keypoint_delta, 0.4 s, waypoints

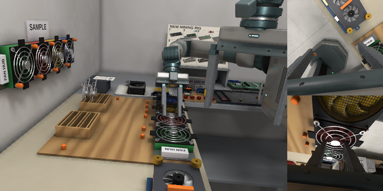R 127 321 798, 1 79 -61, 100 0 1, 46. L 216 159 446, 0 100 0, -83 0 55, 128. Base. Camera 385, 2 30 95, 100 -6 0

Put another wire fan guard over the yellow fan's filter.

R473457503515517517514517532 L500500500 B500500500
